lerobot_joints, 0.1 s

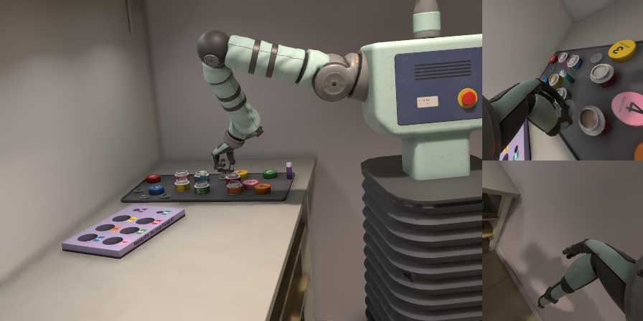R joints 53 52 -48 144 88 -135 132, 379 -136 163, 0 0 -100, 100 0 0, 81, tips 13 -10 103, 18 89 104, 3 90 105. L joints 19 113 -58 127 47 -60 139, 312 528 67, 0 0 -100, -58 -82 0, 0, tips 14 -31 90, 17 -43 91, 6 -37 53. Torso joints 254. Base. Camera -1373 551 544, 97 -4 -25, -7 -99 -8
{"right_j1.pos": 53.0, "right_j2.pos": 51.6, "right_j3.pos": -48.5, "right_j4.pos": 143.5, "right_j5.pos": 87.6, "right_j6.pos": -134.6, "right_j7.pos": 132.0, "right_grip.pos": 100, "right_thumb_x.pos": 12.7, "right_thumb_y.pos": -10.4, "right_thumb_z.pos": 103.3, "right_index_x.pos": 17.8, "right_index_y.pos": 89.0, "right_index_z.pos": 104.3, "right_middle_x.pos": 3.4, "right_middle_y.pos": 89.6, "right_middle_z.pos": 105.3, "left_j1.pos": 18.5, "left_j2.pos": 112.6, "left_j3.pos": -58.1, "left_j4.pos": 126.6, "left_j5.pos": 47.1, "left_j6.pos": -59.7, "left_j7.pos": 139.2, "left_grip.pos": 0, "left_thumb_x.pos": 14.5, "left_thumb_y.pos": -31.3, "left_thumb_z.pos": 89.8, "left_index_x.pos": 16.8, "left_index_y.pos": -43.1, "left_index_z.pos": 90.7, "left_middle_x.pos": 5.7, "left_middle_y.pos": -37.0, "left_middle_z.pos": 53.4, "t1.pos": 253.9, "forward.pos": 0.0, "left.pos": 0.0, "turn_left.pos": 0.0}

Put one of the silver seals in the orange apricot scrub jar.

{"right_j1.pos": 53.0, "right_j2.pos": 51.6, "right_j3.pos": -48.4, "right_j4.pos": 143.5, "right_j5.pos": 87.5, "right_j6.pos": -134.6, "right_j7.pos": 132.0, "right_grip.pos": 100, "right_thumb_x.pos": 12.6, "right_thumb_y.pos": -10.3, "right_thumb_z.pos": 103.3, "right_index_x.pos": 17.8, "right_index_y.pos": 89.0, "right_index_z.pos": 104.3, "right_middle_x.pos": 3.4, "right_middle_y.pos": 89.6, "right_middle_z.pos": 105.3, "left_j1.pos": 19.0, "left_j2.pos": 111.0, "left_j3.pos": -57.2, "left_j4.pos": 129.8, "left_j5.pos": 47.9, "left_j6.pos": -65.0, "left_j7.pos": 141.3, "left_grip.pos": 0, "left_thumb_x.pos": 14.8, "left_thumb_y.pos": -34.5, "left_thumb_z.pos": 88.4, "left_index_x.pos": 17.1, "left_index_y.pos": -39.5, "left_index_z.pos": 88.6, "left_middle_x.pos": 5.7, "left_middle_y.pos": -36.9, "left_middle_z.pos": 53.3, "t1.pos": 253.9, "forward.pos": 0.0, "left.pos": 0.0, "turn_left.pos": 0.0}
